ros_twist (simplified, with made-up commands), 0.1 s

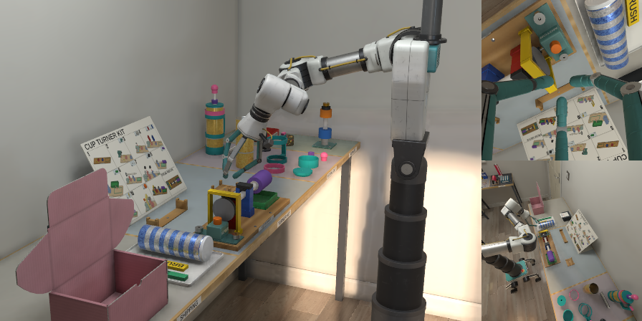R 503 140 227, 46 -7 -89, 81 44 39, 26, tips 0 -19 199, 16 9 199, -17 10 199. Base. Camera -157 1979 869, 31 -90 -30, -95 -32 0

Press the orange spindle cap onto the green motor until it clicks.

twist: {linear: {x: -0.008, y: 0.000, z: 0.015}, angular: {x: 0.03, y: -0.13, z: -0.01}}
gripper: {position: 0.026}
thumb: {thumb_x: 0.000, thumb_y: 0.000, thumb_z: 0.000}
index: {index_x: 0.000, index_y: 0.000, index_z: 0.000}
middle: {middle_x: 0.000, middle_y: 0.000, middle_z: 0.000}
cmd_vel: {linear: {x: 0.000, y: 0.000}, angular: {z: 0.00}}
